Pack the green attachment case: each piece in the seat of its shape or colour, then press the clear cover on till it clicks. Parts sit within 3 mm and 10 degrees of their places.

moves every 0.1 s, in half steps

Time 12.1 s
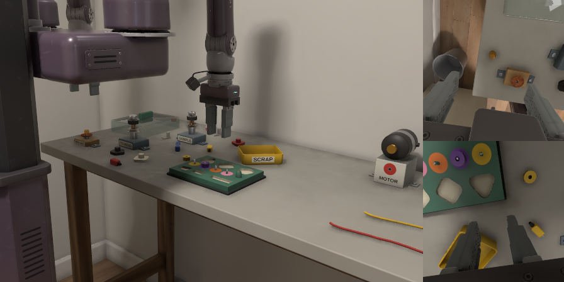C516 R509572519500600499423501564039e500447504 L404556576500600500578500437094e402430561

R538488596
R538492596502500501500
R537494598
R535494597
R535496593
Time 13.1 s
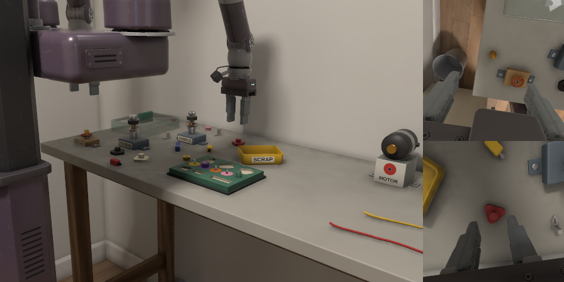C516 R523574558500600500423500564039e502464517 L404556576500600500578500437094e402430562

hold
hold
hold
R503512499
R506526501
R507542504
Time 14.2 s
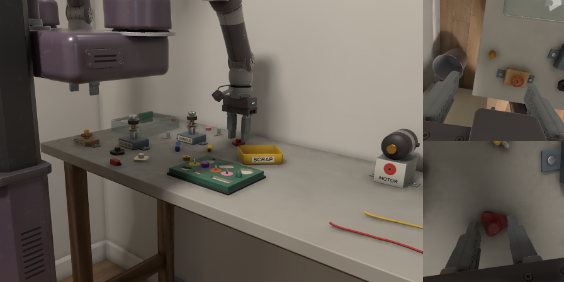C516 R524588559500600500423500564039e503477518 L404556575500600500578500437094e402430561

R501506498
hold
hold
R499498497500500500462
hold
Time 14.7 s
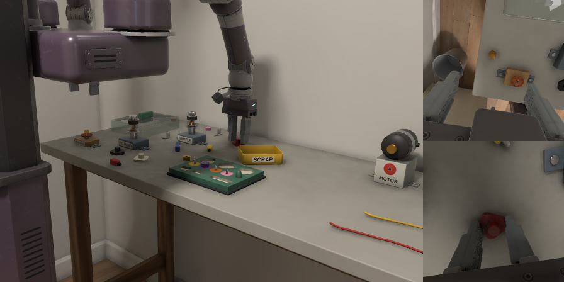C516 R524589559500600500423500564019e503478518 L404556575500600500578500437094e402430562

hold
hold
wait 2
R500478496
R496458489
R484448463500494500500
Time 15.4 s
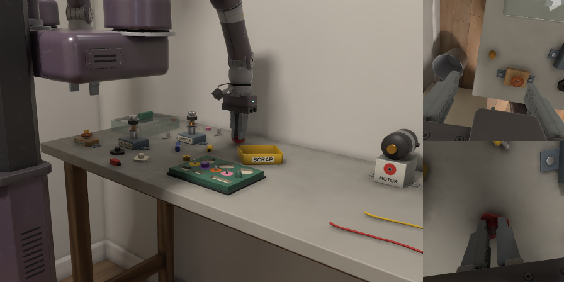C516 R524584558500600500423500564015e503474518 L404556575500600500578500437094e402430562

R472452435500486500500
R461462412500478500500
R456472398497472501500
R454482393497470501500
R454486393497470501500
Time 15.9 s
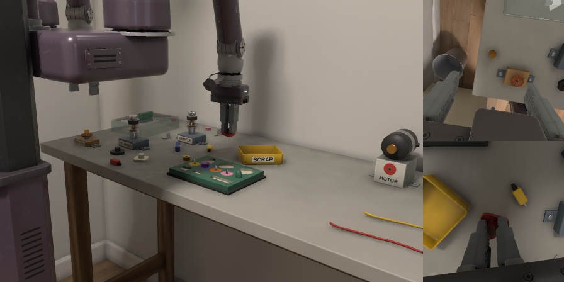C516 R514575536501600501412500547015e500455510 L404556575500600500578500437094e402430562

R454488393497470501500
R453490395497472501500
R457496401499474502500
R462500413500480500500
R473508436500488500500
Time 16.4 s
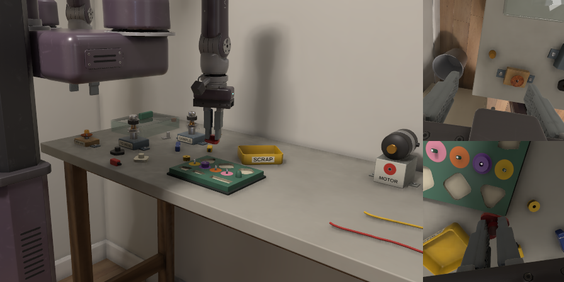C516 R503574511500600501403500525015e498447502 L404555575500600500578500437094e402430562

R484514461499494502500
R494514481
R497512492
R499506497
hold
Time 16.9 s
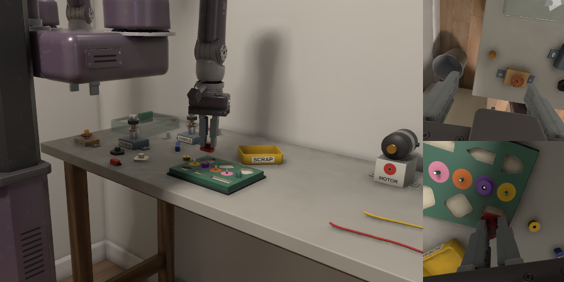C516 R501577506499600500403499523015e499450502 L404556575500600500578500437094e402430562

hold
hold
R501512498
R501526498
R501530498
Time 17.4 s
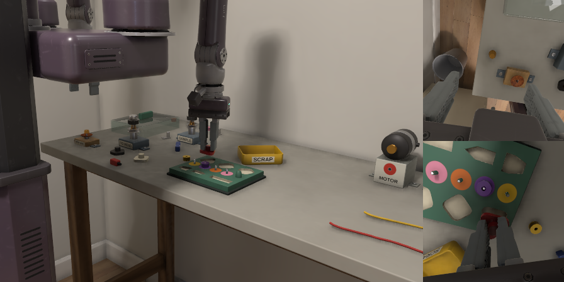C516 R501580505499600500403499523015e500452503 L404555575500600500578500437094e402430562

R501526498
R499520497
R498514499
hold
hold
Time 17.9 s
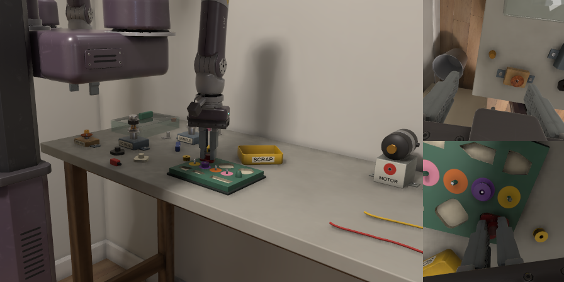C516 R501585506500600500403500523015e500457505 L404555575500600500578500437094e402430562

hold
R501502498
R501504498500500500510
R499502497500500500508
hold
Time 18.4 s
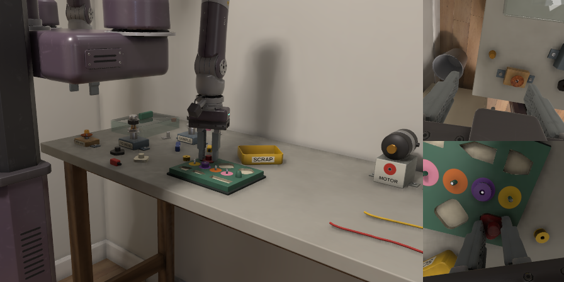C516 R501585506499600500403500523025e501458505 L404556575500600500578500437094e402430562

hold
R501496498
R501478498
R498462499501504498506
R488458507500522496500
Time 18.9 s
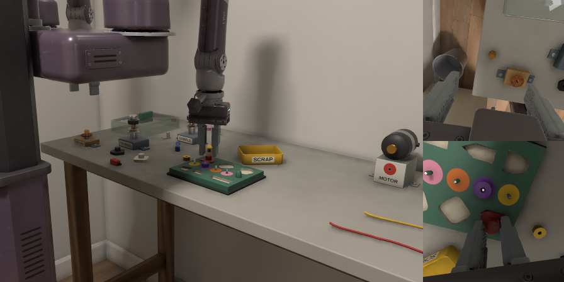C516 R501582506500600500403500523023e500454504 L404556575500600500578500437094e402430562

R478464514501544494513
R474474521502562492500
R473484523503570490507
R472492522505574489500
R472494520508576488500
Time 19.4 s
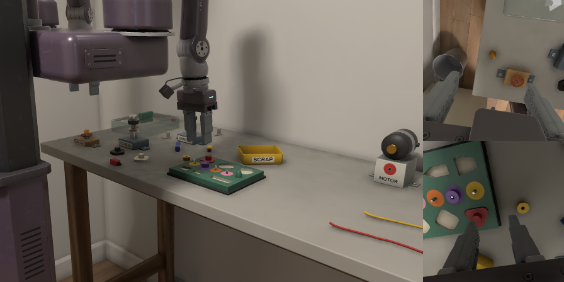C516 R495575511509600500430507571043e488448510 L404556575500600500578500437094e402430562

R472494520511578487500
R471496519512576488500
R469498523514574489500
R472498522513568491500
R476502517508544493500
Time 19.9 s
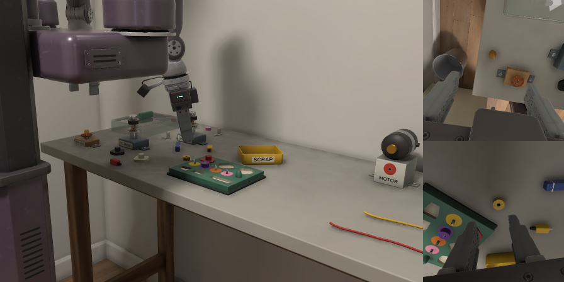C516 R487575517521598500492502600043e474449514 L404556575500600500578500437094e402430562

R483504512504520497500
hold
hold
hold
hold
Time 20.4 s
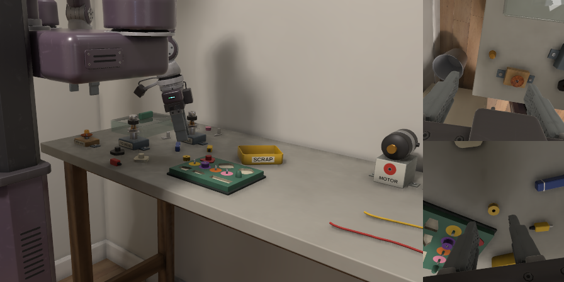C516 R485575519522598499501500600043e472450516 L404556575500600500578500437094e402430562

R505512498
R510526498
R510540498
R510548498
R506544496
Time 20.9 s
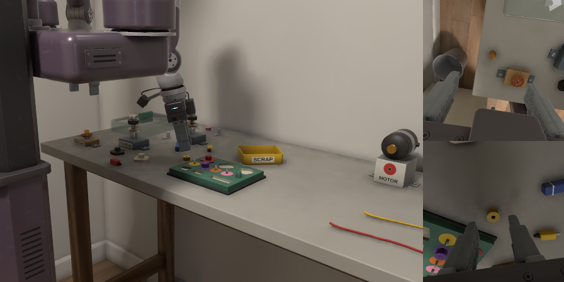C516 R487584519522598499501501600043e474458517 L404556575500600500578500437094e402430562

R502532496
R499522497
R498514499
R501506498
hold
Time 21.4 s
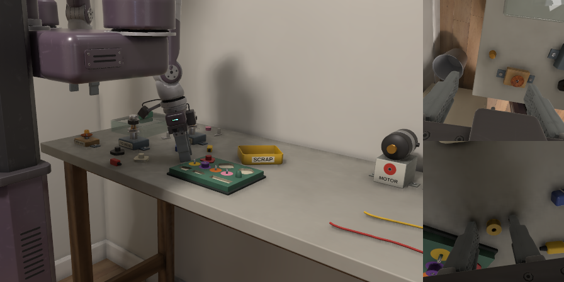C516 R487590519522598499500501600043e474464518 L404556575500600500578500437094e402430562

hold
R499498497502500501460
R499498497500500500460
R499498497500500500461
hold
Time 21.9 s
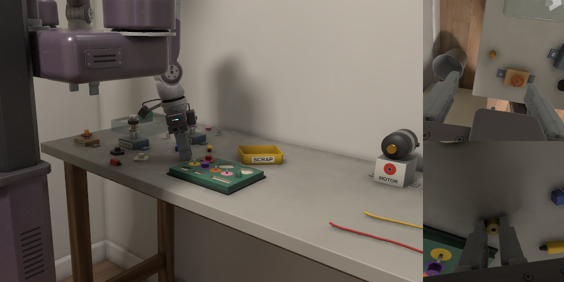C516 R487589519522598499500500600020e474464517 L404556575500600500578500437094e402430562

R501500498
hold
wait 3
R500480496
R502462492500502500500
R506452478500512500500
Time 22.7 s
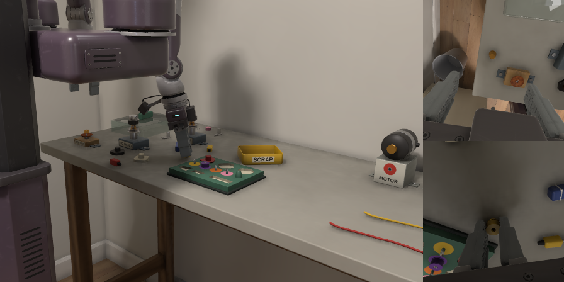C516 R487586518522598500501500600020e474460517 L404556576500600500578500437094e402430562

R510454461500522500500
R513464446500530500500
R515476438500532500500
R515484436498532499500
R515488438498528499500
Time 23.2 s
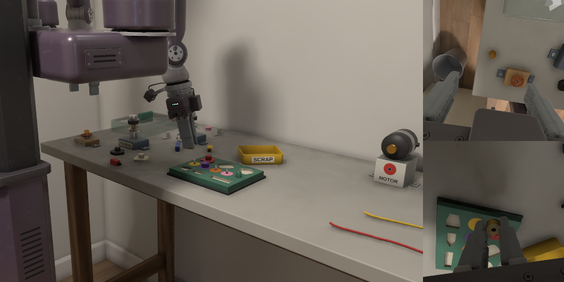C516 R491577505521598494526500597020e478451509 L404556575500600500578500437094e402430562

R512494452498520499500
R509502469
R504506482
R501508494
hold
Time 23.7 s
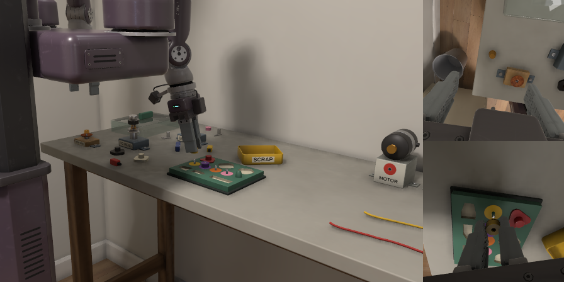C516 R493578498520598492534501594020e481452506 L404556575500600500578500437094e402430562

hold
hold
R501510498
R502520496
R501520498
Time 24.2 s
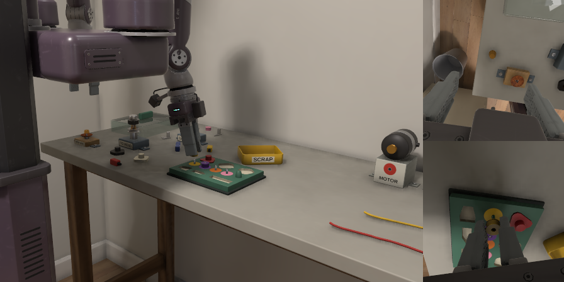C516 R493580498520598492534501594020e481455507 L404556575500600500578500437094e402430562

R501514498502502501500
hold
R501502498
hold
hold
R499506497
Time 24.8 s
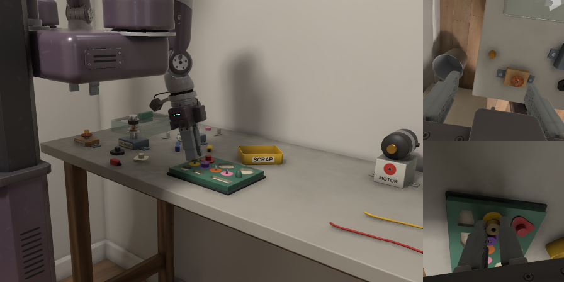C516 R493582498520598492535501594020e482457506 L404556575500600500578500437094e402430562

R499512497
R499512497
R499506497500500500510
R499502497500500500508
hold
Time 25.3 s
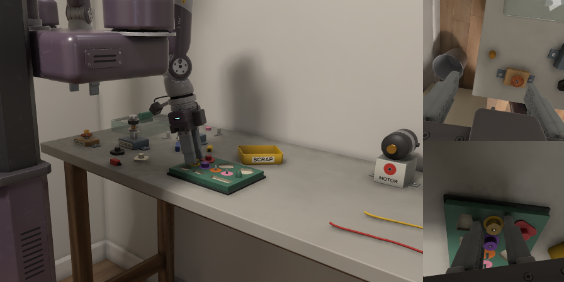C516 R493585498520598492535501594028e481459507 L404556575500600500578500437094e402430562

hold
R501496498
R501480498
R496460500500498500503
R475452510501494503500
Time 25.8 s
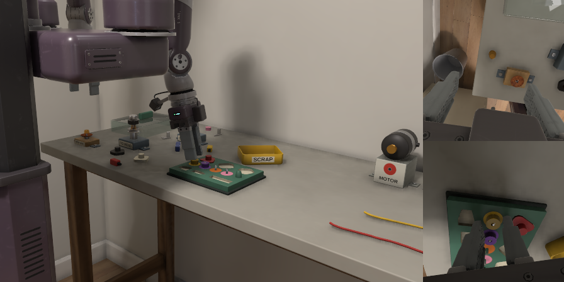C516 R493581499520598492535501594030e481455506 L404556575500600500578500437094e402430562

R450456520501490507507
R423466534500480513500
R403476544502472519500
R394486548504468520500
R394492548506470521500
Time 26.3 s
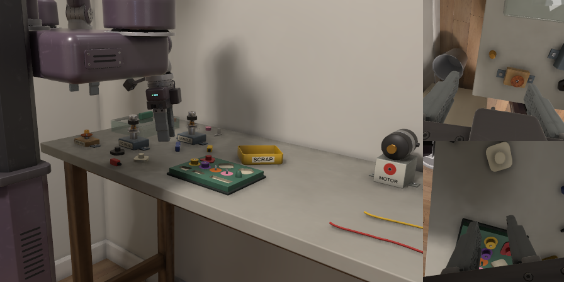C516 R473573508510599497516502599037e466446507 L404556575500600500578500437094e402430562

R406496543505474518500
R423500536504480515500
R449504522502488510500
R474506512
R488504505
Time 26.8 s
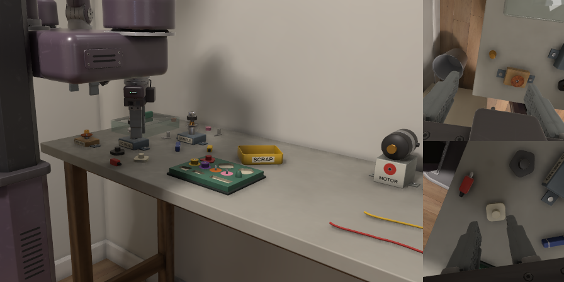C516 R456574516501600499501501600037e456447508 L404556575500600500578500437094e402430562

R496502500
R499500497502500501500
hold
hold
R505510498
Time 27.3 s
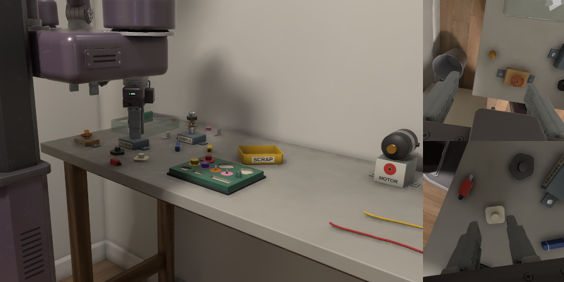C516 R455574516500600500501500600037e456447507 L404556575500600500578500437094e402430562

R512526499
R513542500
R512550499
R506544496
R502534496
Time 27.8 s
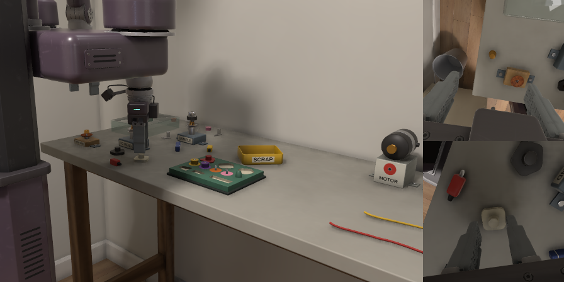C516 R458585516500600500501500600037e458458508 L404556575500600500578500437094e402430562

R501522498
R500514500
R501506498
hold
hold
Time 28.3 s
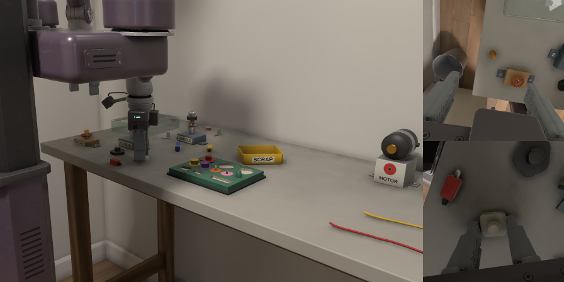C516 R458588516500600500501500600037e459462508 L404556575500600500578500437094e402430562

R499500497500500500463
hold
hold
R501498498
hold
hold
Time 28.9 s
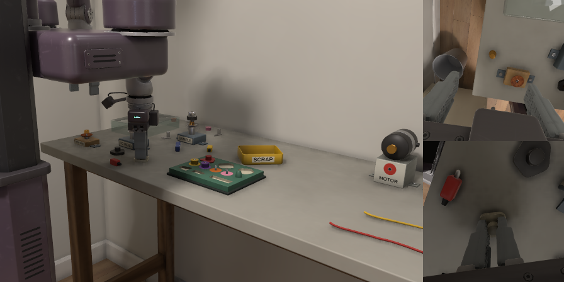C516 R458589516500600500501500600014e459462508 L404556575500600500578500437094e402430562

R502478496
R510458494
R537450484500498500500
R567454472500494500500
R591464464500492500500
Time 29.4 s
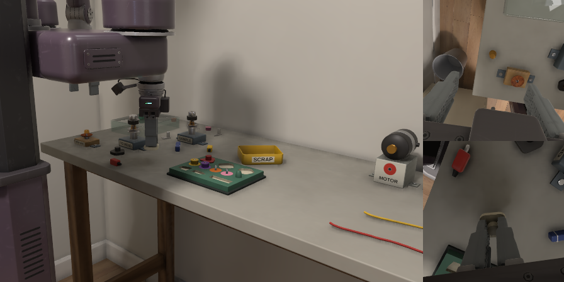C516 R467578513499600500498500600014e465453504 L404556575500600500578500437094e402430562

R603474457499490497500
R609482455499490497500
R610488456499488497500
R610490453497488496500
R607492454497490496500
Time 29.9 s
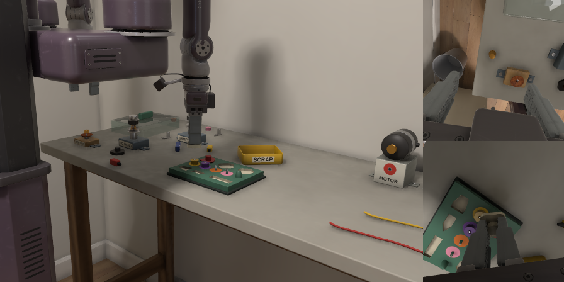C516 R495574503499600500488500599014e489448495 L404556575500600500578500437094e402430562

R602496456497492496500
R590502462499492497500
R563508471
R537514483499498497500
R516516490
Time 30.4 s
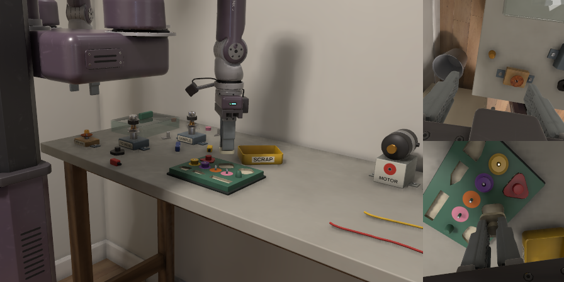C516 R513576496500600500483500599014e506449490 L404555575500600500578500437094e402430562

R504512495
R499506497
hold
hold
R498512499
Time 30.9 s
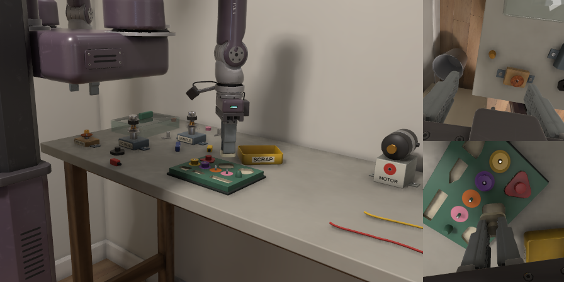C516 R513577496500600500483501599014e507450491 L404555575500600500578500437094e402430562

R496526500
R496530500
R496526498
R499520497
R501512498
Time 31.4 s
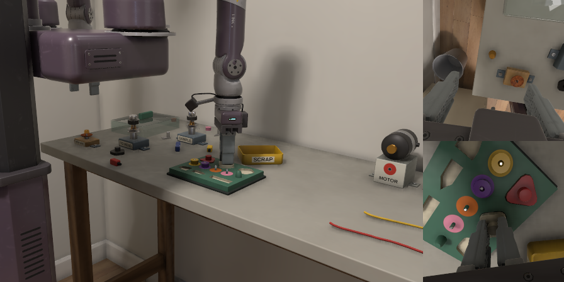C516 R512585496500600499483501599014e506457491 L404555575500600500578500437094e402430562

R501506498
hold
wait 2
R498500499
R498502499500500500510
R498502499500500500509
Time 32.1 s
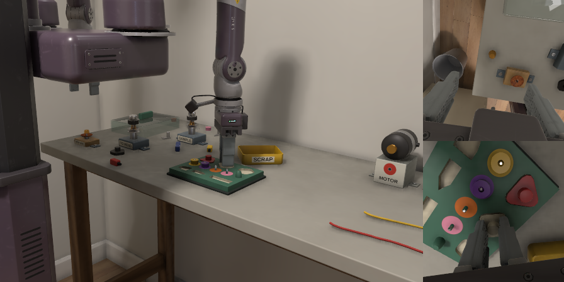C516 R512585496500600499483501599025e506459491 L404555575500600500578500437094e402430562

R499498497
R499478497
R498458504
R498450528502496501500
R498454555502492501500
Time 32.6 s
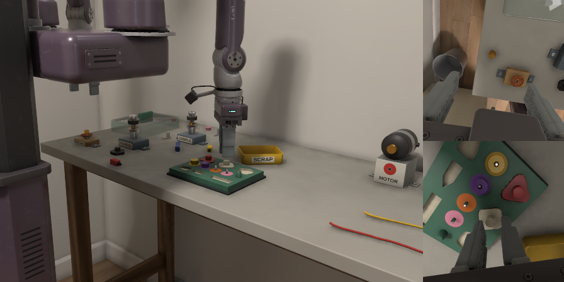C516 R512579499500600500482500598023e506452492 L404555575500600500578500437094e402430562

R497462583503482499503
R497474598503474499505
R496486581503476499500
R498494555503484499500
R499496539503488499500
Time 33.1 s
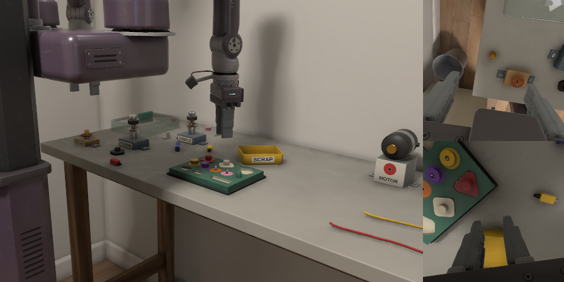C516 R511573519501600502465499594028e505446508 L404556576500600500578500437094e402430562

R500496536503490499500
R500496536503490499500
R499496535501488498503
R498496555501482498500
R497494588502474496500
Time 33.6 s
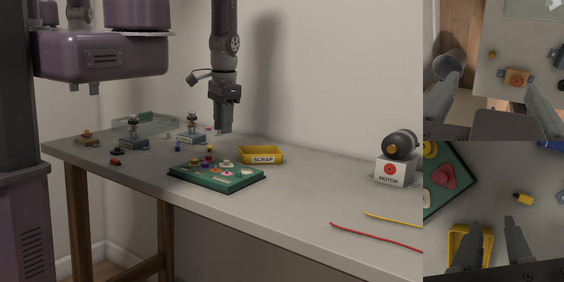C516 R511572530501600504454497589031e502447514 L404555575500600500578500437094e402430562

R498492608504466495500
R496492614504464495500
R496492614504464495500
R496492614504464495500
R496492614505464494500
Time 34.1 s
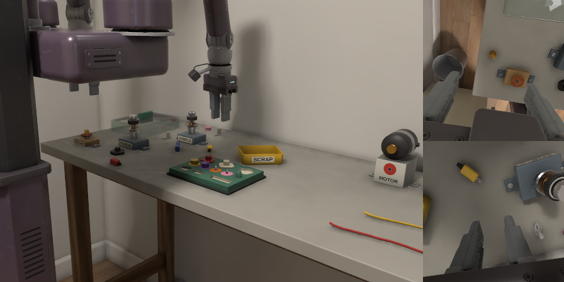C516 R510571560504600507429498570031e495454521 L404556575500600500578500437094e402430562

R498494615505466494500
R498502604504472495500
R496510589504480497500
R499514562504490497500
R499516530503496499500
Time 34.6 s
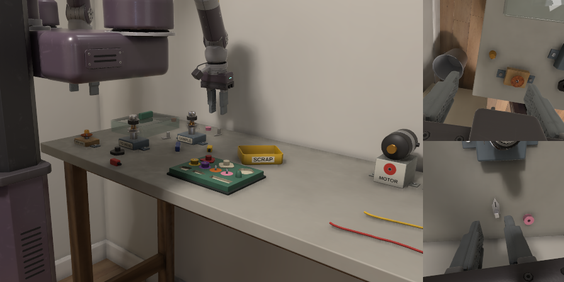C516 R509573585506599509415500553031e490472527 L404556576500600500578500437094e402430561

R499512511
hold
hold
R502500496
R504510500500504500500
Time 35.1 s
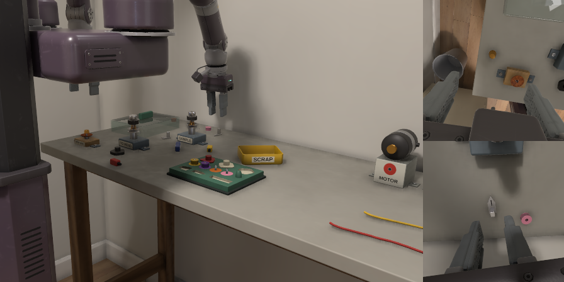C516 R509574587506599510415500553031e490476527 L404556575500600500578500437094e402430561

R505524503500506500500
R505540504500508500500
R505550504503506499500
R504546500503504499500
R503534499
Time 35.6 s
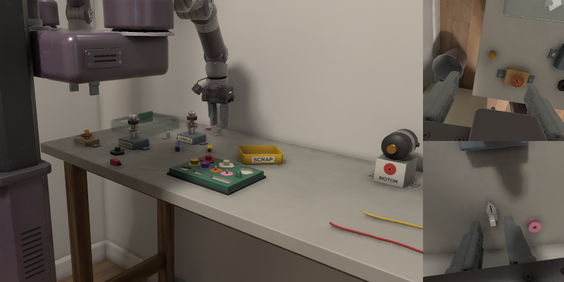C516 R510585588507599510418500557031e490489527 L404556575500600500578500437094e402430561

R499522497
R499514497
R499506497500500500500
hold
hold
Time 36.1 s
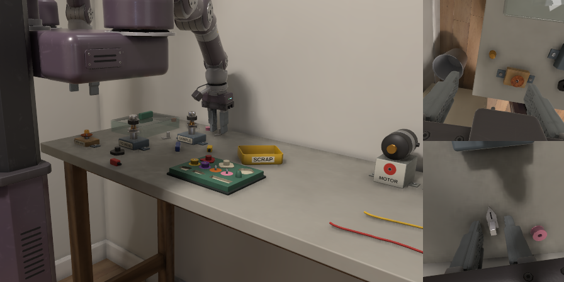C516 R510589589507599510418500558031e490495526 L404556575500600500578500437094e402430561

R501496498500500500469
hold
hold
hold
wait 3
R500498496
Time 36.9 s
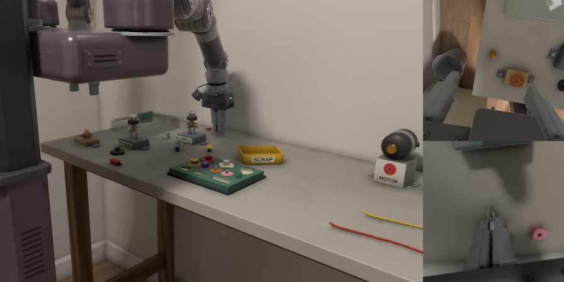C516 R510589589507599509418500558007e490495526 L404556575500600500578500437094e402430561

hold
hold
R501476494
R500458487500498500500
R494448462500492500500
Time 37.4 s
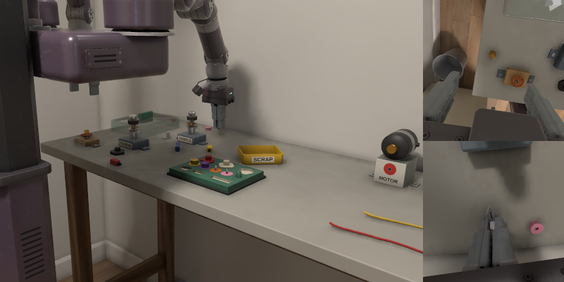C516 R510584587507599510417500556007e490488527 L404556575500600500578500437094e402430561

R487454431499486502500
R484460405497472501500
R482474391494458499500
R483484385494450499500
R481492384494448499500
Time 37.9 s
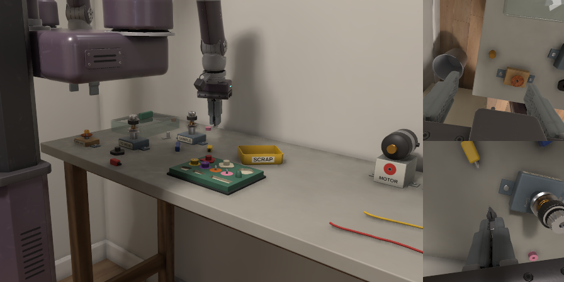C516 R507576564504599510405501531007e492459524 L404556575500600500578500437094e402430562

R481494384494448499500
R483494385493448496500
R483494385493446496500
R483494385493446496500
R483494385495448497500
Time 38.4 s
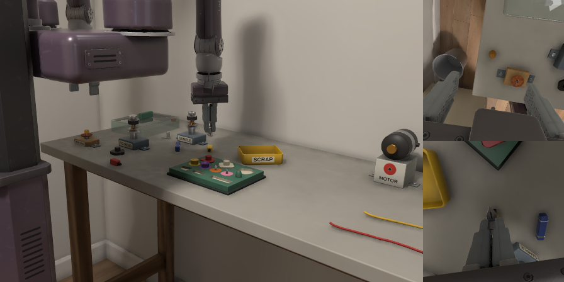C516 R502574532503600507402504479007e495448518 L404556575500600500578500437094e402430562

R481494384494448499500
R483494385495448502500
R482494387497446505500
R479496388501448507500
R479498388503452508500
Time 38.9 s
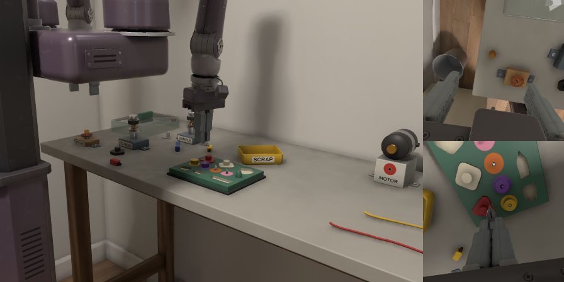C516 R496573502496600506423501436007e503446510 L404556575500600500578500437094e402430562

R482502396503462508500
R484508410504474506500e572536466 Le501500498
R489514437503486504500e557542474
R495518464e538538485
R496518485500498500500
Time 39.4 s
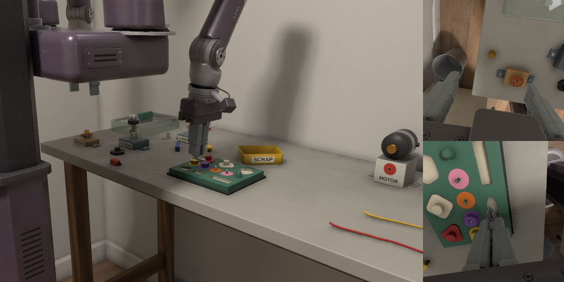C516 R494576485490599507435499424007e519455501 L404555575500600500578500437094e402430561

R498512495
R499506497
hold
hold
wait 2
R500500500
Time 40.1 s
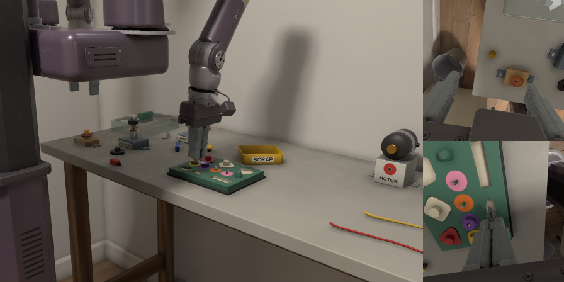C516 R494577485490599507435499424007e520457501 L404555575500600500578500437094e402430561

hold
R498500499
hold
hold
R500512500
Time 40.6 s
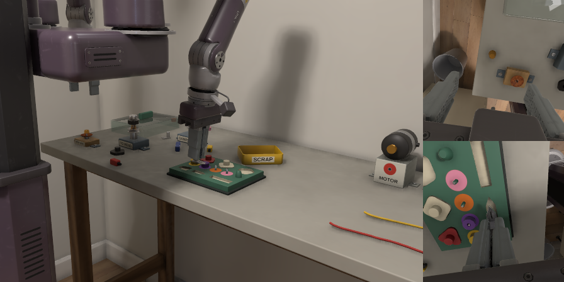C516 R493578485490599507435499424007e520458502 L404555575500600500578500437094e402430561

R500524500
R500528500
R501524498
R499518497
R498512499
